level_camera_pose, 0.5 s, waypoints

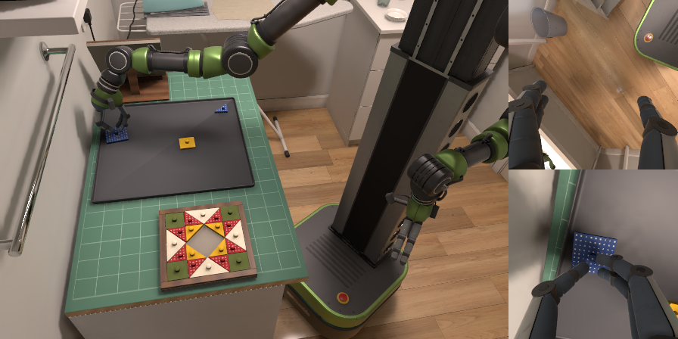R -413 825 942, 0 100 0, 82 0 57, 10, tips 0 -14 146, 12 13 146, -12 13 146. L 438 849 539, -12 90 -42, 55 41 73, 126, tips 0 75 145, 12 -74 147, -12 -74 147. Base. Camera 870, 3 73 68, 100 -5 0
R397706485500600500582500557010t500500500i500500500m500500500 L610712385488590458555541573126t500500500i500500500m500500500 B500500500

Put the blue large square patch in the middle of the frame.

R397709486500600500582500557010i500500499
